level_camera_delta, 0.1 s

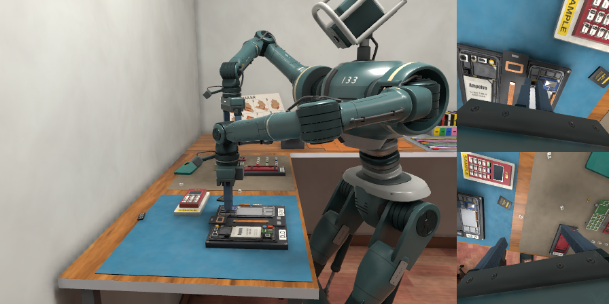R 7 219 1226, -1 100 -1, -31 0 95, 110. L -13 380 938, -1 100 0, 13 0 99, 11. Base. Camera 429, -1 23 97, 100 4 0

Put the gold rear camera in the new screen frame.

R500500500 L500503500500500500498 B500500500
